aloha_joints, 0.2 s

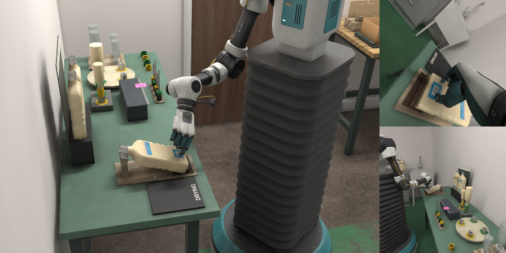R joints 4 13 92 -143 58 116, 476 -148 84, 30 -17 -94, 60 80 5, 19, tips 15 21 124, 16 67 124, 6 44 71, -10 41 64, -21 39 57. Torso joints 428. Base. Camera 1413 731 987, -63 -56 -53, -67 74 1
[0.075, 0.230, 1.604, -2.503, 1.015, 2.018, 0.20, 0.015, 0.021, 0.124, 0.016, 0.067, 0.124, 0.006, 0.044, 0.071, -0.010, 0.041, 0.064, -0.021, 0.039, 0.057, 0.428, 0.000, 0.000, 0.000]

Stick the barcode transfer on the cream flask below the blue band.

[0.091, 0.232, 1.585, -2.540, 1.065, 1.998, 0.17, 0.015, 0.025, 0.125, 0.015, 0.067, 0.125, 0.006, 0.044, 0.074, -0.010, 0.041, 0.066, -0.021, 0.039, 0.060, 0.428, 0.000, 0.000, 0.000]
